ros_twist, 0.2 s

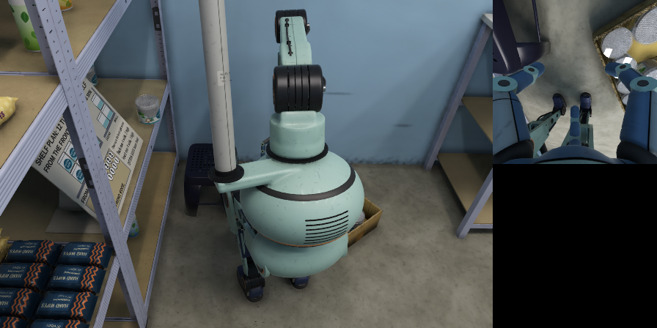R 374 -129 279, -7 17 -98, -65 -75 -8, 102, tips 0 -59 147, 51 30 147, -51 30 147. Base. Camera -818 392 1393, 71 -23 -66, -29 -96 2

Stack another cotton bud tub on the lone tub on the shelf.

twist: {linear: {x: -0.095, y: -0.255, z: -0.099}, angular: {x: -0.14, y: -0.08, z: -0.23}}
gripper: {position: 0.102}
thumb: {thumb_x: 0.000, thumb_y: 0.000, thumb_z: 0.000}
index: {index_x: 0.000, index_y: 0.000, index_z: 0.000}
middle: {middle_x: 0.000, middle_y: 0.000, middle_z: 0.000}
cmd_vel: {linear: {x: 0.000, y: 0.000}, angular: {z: 0.00}}
